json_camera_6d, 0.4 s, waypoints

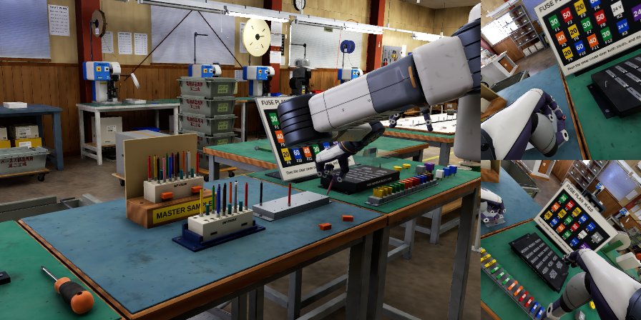R 544 -109 1386, -2 98 20, -80 -13 58, 96, tips 15 -12 123, 21 106 124, 4 106 125, -13 107 122, -28 104 102. L 266 62 1272, 6 91 41, 76 23 -61, 0, tips 17 -36 106, 19 -52 107, 7 -44 67, -10 -41 60, -22 -40 54. Base. Camera 372, 2 -98 -20
{"right": {"position": [0.544, -0.109, 1.386], "rotation": [-0.595, 0.153, -0.789, -0.804, -0.134, 0.580], "gripper": 0.096, "thumb": [0.015, -0.012, 0.123], "index": [0.021, 0.106, 0.124], "middle": [0.004, 0.106, 0.125], "ring": [-0.013, 0.107, 0.122], "little": [-0.028, 0.104, 0.102]}, "left": {"position": [0.266, 0.062, 1.272], "rotation": [0.646, -0.346, 0.681, 0.762, 0.226, -0.607], "gripper": 0.000, "thumb": [0.017, -0.036, 0.106], "index": [0.019, -0.052, 0.107], "middle": [0.007, -0.044, 0.067], "ring": [-0.010, -0.041, 0.060], "little": [-0.022, -0.040, 0.054]}, "base": [0.000, 0.000, 0.000]}

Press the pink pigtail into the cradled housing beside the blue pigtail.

{"right": {"position": [0.544, -0.109, 1.387], "rotation": [-0.595, 0.153, -0.789, -0.804, -0.134, 0.580], "gripper": 0.096, "thumb": [0.015, -0.012, 0.123], "index": [0.021, 0.106, 0.124], "middle": [0.004, 0.106, 0.125], "ring": [-0.013, 0.107, 0.122], "little": [-0.028, 0.104, 0.102]}, "left": {"position": [0.261, 0.042, 1.263], "rotation": [0.658, -0.502, 0.562, 0.724, 0.216, -0.655], "gripper": 0.001, "thumb": [0.017, -0.039, 0.105], "index": [0.019, -0.050, 0.106], "middle": [0.006, -0.044, 0.068], "ring": [-0.010, -0.041, 0.060], "little": [-0.021, -0.040, 0.054]}, "base": [0.000, 0.000, 0.000]}
